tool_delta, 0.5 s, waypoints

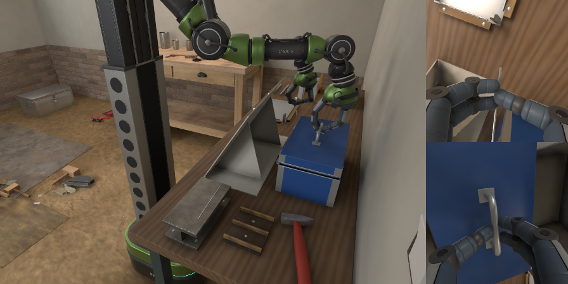R 334 372 740, -27 95 15, -85 -31 44, 3, tips 0 -12 144, 12 8 146, -12 8 146. L 344 421 1045, -20 98 5, 95 21 -23, 0, tips 0 5 127, 12 -5 131, -12 -5 130. Base. Camera 551, -1 50 87, 100 2 0

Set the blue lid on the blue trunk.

R499498506500499500497t500518491i500485492m500484492 L500500500t500484487i500515491m500514491 B500500500
